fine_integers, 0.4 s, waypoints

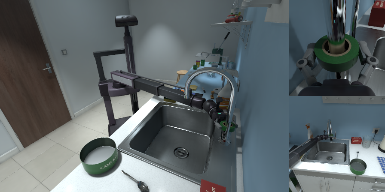R 1139 391 91, 97 -25 1, -25 -97 1, 61. Camera 1548 -78 525, -88 20 -43, 26 96 -8
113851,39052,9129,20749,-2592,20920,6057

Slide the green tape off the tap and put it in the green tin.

114077,39015,18452,20746,-2583,20918,5095
